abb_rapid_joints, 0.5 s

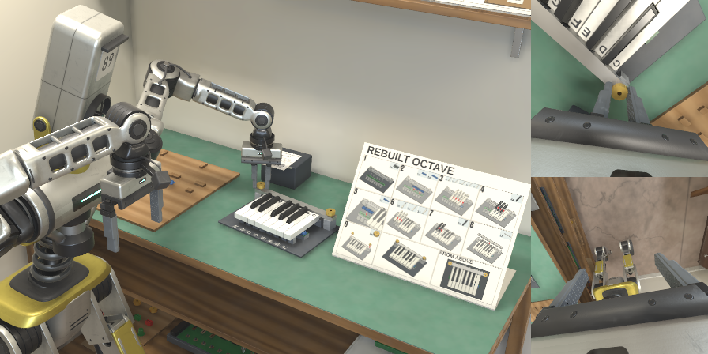R joints 140 35 -99 106 -46 98 -109, 322 -113 341, 0 0 -100, 0 -100 0, 110. L joints 62 124 -86 99 103 -69 -90, 153 616 65, 0 0 -100, -90 -44 0, 25. Torso joints 407. Base. Camera 1093 -970 1033, -45 77 -46, 86 51 2
T_ROB_R: MoveAbsJ [139.5,34.9,-98.7,106.0,-45.6,98.4,-108.7], vmax, fine, tool0;
T_ROB_R: g_MoveTo 110.0;
T_ROB_L: MoveAbsJ [62.0,124.0,-85.5,99.5,103.0,-69.1,-90.0], vmax, fine, tool0;
T_ROB_L: g_MoveTo 24.7;
Set_torso [407.4];
Set_base [0.0,0.0,0.0];

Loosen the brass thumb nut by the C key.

T_ROB_R: MoveAbsJ [139.5,34.8,-98.7,105.9,-45.6,98.4,-108.7], vmax, fine, tool0;
T_ROB_L: MoveAbsJ [54.8,124.1,-83.0,99.2,106.9,-65.5,-25.5], vmax, fine, tool0;
T_ROB_L: g_MoveTo 0.0;
Set_base [0.1,0.0,0.0];
